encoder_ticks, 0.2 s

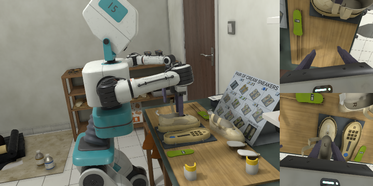R joints 96 -1 -96 82 -83 85 -99, 416 78 117, 0 0 -100, 2 -100 0, 43. L joints 93 61 -91 111 92 -91 -23, 427 288 129, 0 0 -100, -95 -31 0, 96. Torso joints 257. Base. Camera 83 -1161 635, 9 95 -29, 99 -12 -10
3141,2035,953,2981,1104,3012,925,43,3105,2744,1017,3305,3096,1009,1792,96,257,0,0,2048

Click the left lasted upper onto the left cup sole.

3133,2033,945,2976,1095,3003,921,43,3105,2744,1017,3305,3096,1009,1792,96,257,0,0,2048
